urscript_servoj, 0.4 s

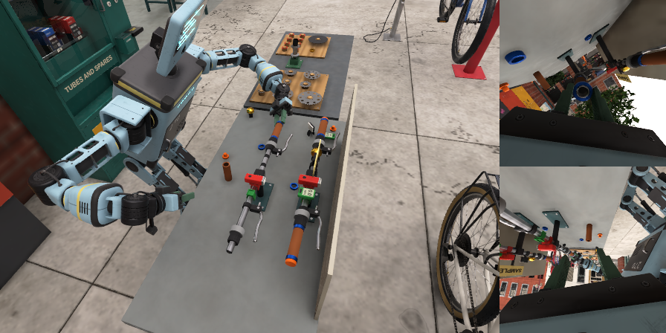R joints 101 105 -71 107 -33 79 82, 358 -432 229, 17 78 -60, -97 1 -25, 52. L joints 102 57 -94 95 -6 38 30, 546 145 132, 19 -97 -18, 70 1 71, 34. Torso joints 389. Base. Camera 804 -928 987, -26 65 -72, 95 31 -6
servoj([1.7574, 1.8317, -1.2347, 1.8705, -0.5753, 1.3704, 1.4237]) # right
rq_move(135) # right
servoj([1.7837, 0.9925, -1.6411, 1.6665, -0.1076, 0.6651, 0.5240]) # left
rq_move(177) # left
set_torso([0.389])
set_base([0.000, 0.000, 0.0000])

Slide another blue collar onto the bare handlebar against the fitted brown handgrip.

servoj([1.7862, 0.9909, -1.6430, 1.6652, -0.1098, 0.6660, 0.5277]) # left
rq_move(142) # left
